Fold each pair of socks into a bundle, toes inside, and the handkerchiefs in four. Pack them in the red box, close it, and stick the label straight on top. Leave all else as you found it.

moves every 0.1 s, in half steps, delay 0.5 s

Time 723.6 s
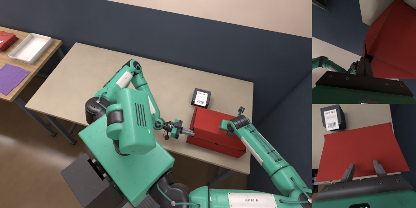C557 R607744367510594533596500471058e621665262 L564759368595499470529522593002e469716454

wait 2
R499510538490500503500
R501524574479500508500
R500530587474500509500 L496500505
R499528576475500506500
R498524551475498506500
R498520534478498507500
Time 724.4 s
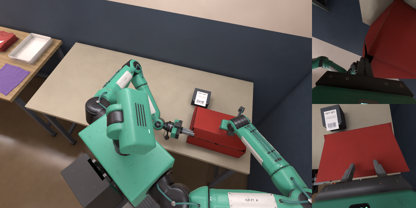C557 R608745368510594532596500471058e621665263 L564759368595499470529522593002e469716454

R501520522488500504500
R501520514
R502520509
R502518506 L499498498
R501514504
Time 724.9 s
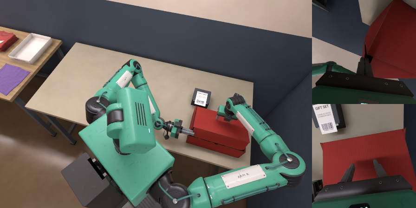C557 R608753387502600509596500471058e619668293 L564759368595499470529522593002e469716454

R500508503
hold
R499500498 L500498500504500499500
L500498500507500500500
L500498500
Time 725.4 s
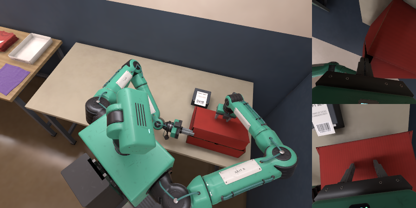C557 R609758391501600505596500471058e618672300 L564759368595499470529522593002e468716454

L500498500504500499500
hold
hold
L499498498
hold
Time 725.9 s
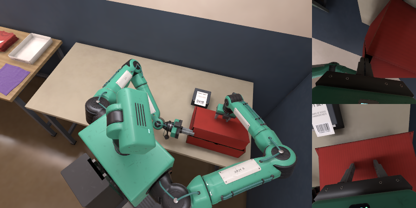C557 R609759391502600506596500471058e618673301 L564759368595500470529520593002e469715454

hold
L500498497
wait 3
R498502497 L500502497504502499500
R498504497 L500506497507500500500
R498504497 L499510496507500500500
R498504497 L499510496507500500500
R498504497e498500507 L498510497507502500500
R498504497 L498510497507502500500
R498504497500500500503 L498510497507500500500
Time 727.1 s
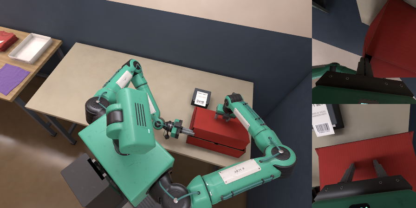C557 R609759391502600506596500471058e618673301 L564759368595499470530518594002e469715454

R498506497 L498512497
L498514497504500499500
hold
hold
hold
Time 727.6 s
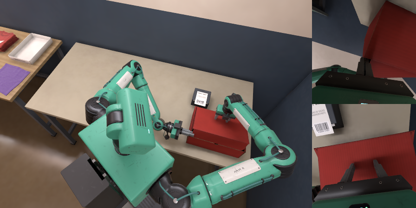C557 R609760391502600506596500471059e618672301 L564761368595499470530514594002e469717453

hold
R500502497 L499504498501500504500
R499498498 L499496498499502506500
R500498500 L500490500496502505500
R500496500 L500486500495500504500e502484503
L498490501501500502500
L500496503509500498500
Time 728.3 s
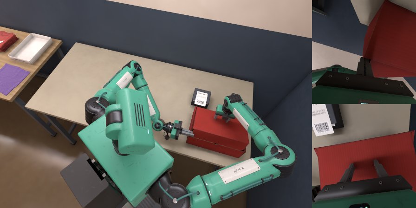C557 R609760391502600506596499471061e618672301 L564761368595498470530513595003e470718453

R498502497 L500500503510500497500
R498504497 L500498503510500497500
hold
L500498500
hold
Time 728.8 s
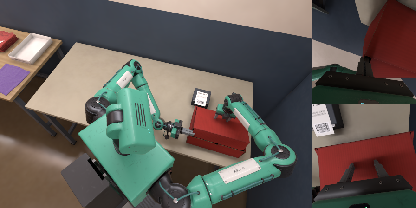C557 R609759391502600505596500471061e618672301 L565760368595500470530517594002e469716453

hold
L499502498507500500500
R498506497 L499504498
L499508498509500498500
R498508494 L499508498509502498500
L499506498
L499506496506500501500e493514498
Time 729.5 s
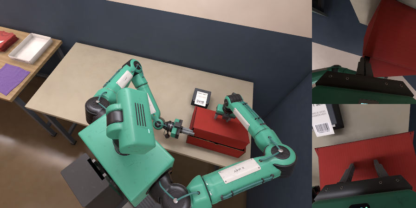C557 R609759391502600506596500471061e618672301 L565760369595499470530512595002e469715454

R496506495 L499506496507500500500e489518498
R498506497 L498504497e489516498
L499502498
hold
hold
